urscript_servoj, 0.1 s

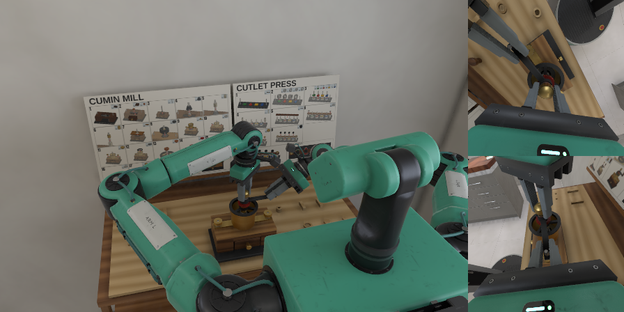R joints 82 44 -85 109 -63 44 -41, 548 -18 193, -2 82 -58, 100 3 0, 13. L joints 93 27 -82 103 -85 99 -60, 545 69 214, -2 1 -100, -69 72 2, 29. Torso joints 648. Camera -290 343 932, 80 -23 -55, -27 -96 0
servoj([1.4372, 0.7661, -1.4854, 1.8952, -1.1052, 0.7751, -0.7096]) # right
rq_move(224) # right
servoj([1.6249, 0.4775, -1.4385, 1.7903, -1.4809, 1.7292, -1.0522]) # left
rq_move(187) # left
set_torso([0.648])

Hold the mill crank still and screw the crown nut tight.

servoj([1.4317, 0.7657, -1.4862, 1.8946, -1.1062, 0.7689, -0.7124]) # right
rq_move(255) # right
servoj([1.6191, 0.4790, -1.4366, 1.7948, -1.4877, 1.7248, -1.3576]) # left
rq_move(207) # left
set_torso([0.650])
